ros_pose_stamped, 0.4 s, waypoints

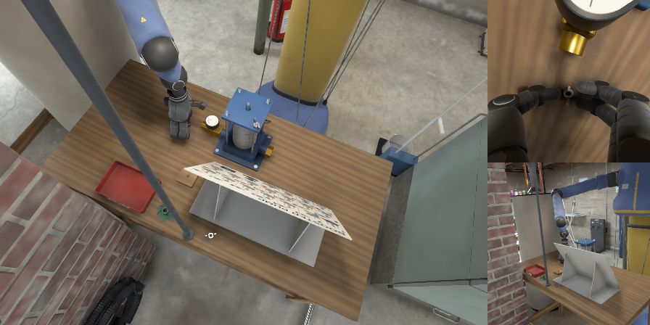R 704 -298 2, 0 0 -100, 97 24 0, 24, tips 0 -24 158, 15 22 159, -15 22 159. Base. Camera 1148 64 900, -40 -11 -91, -39 92 6
pose: {position: {x: 0.7037, y: -0.2978, z: 0.0015}, orientation: {x: 0.617, y: 0.787, z: 0.001, w: 0.001}}
gripper: {position: 0.0238}
thumb: {thumb_x: 0.0000, thumb_y: -0.0244, thumb_z: 0.1580}
index: {index_x: 0.0152, index_y: 0.0219, index_z: 0.1595}
middle: {middle_x: -0.0152, middle_y: 0.0220, middle_z: 0.1594}
base: {forward: 0.0000, left: 0.0000, turn_left: 0.000}

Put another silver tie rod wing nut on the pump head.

pose: {position: {x: 0.7036, y: -0.2979, z: -0.0007}, orientation: {x: 0.617, y: 0.787, z: 0.001, w: 0.001}}
gripper: {position: 0.0119}
thumb: {thumb_x: 0.0000, thumb_y: -0.0183, thumb_z: 0.1584}
index: {index_x: 0.0152, index_y: 0.0150, index_z: 0.1599}
middle: {middle_x: -0.0152, middle_y: 0.0151, middle_z: 0.1599}
